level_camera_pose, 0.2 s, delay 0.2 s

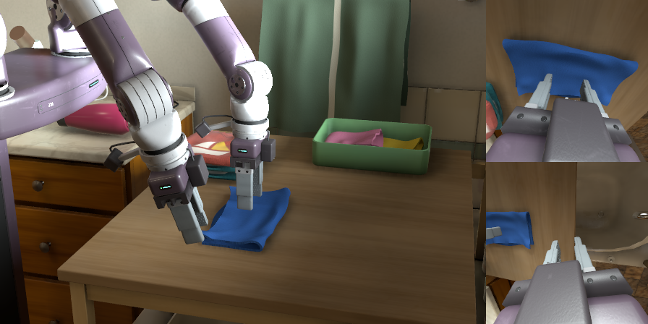R -77 463 981, 27 95 17, -10 20 -97, 30. L 9 525 1247, 0 100 0, -28 0 -96, 57. Base. Camera 1383, 0 34 94, 100 1 0
R481616495527595517490520403030 L502631562500600500472500404057 B500500500

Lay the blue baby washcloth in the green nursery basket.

L502638561500600501473500404057
